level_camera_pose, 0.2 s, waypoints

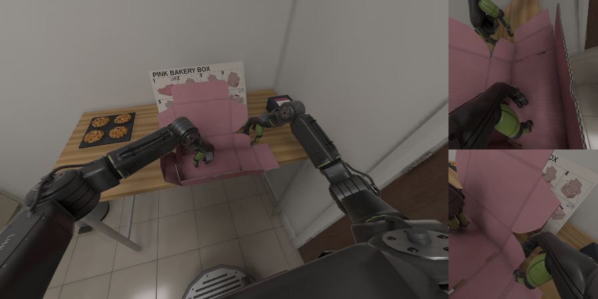R 112 505 522, -23 97 -11, -49 -1 87, 35, tips 15 22 124, 24 72 125, 6 71 125, -10 41 66, -22 39 60. L -93 538 417, -29 96 -7, -66 -25 -71, 33, tips 15 -22 124, 23 -69 125, 6 -71 125, -10 -40 66, -21 -39 59. Base. Head -17 48. Camera 1422, 0 74 67, 100 0 0
R528626381477597489451499587035t500500500i500500500m500500500r500500500l500500500 L477634354471596493434475429033t500500500i500500500m500500500r500500500l500500500 B500500500 E500500

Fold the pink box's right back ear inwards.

R527623377485598490442499581035 L476636354470595492434473430042t500499500i502483502r500499499
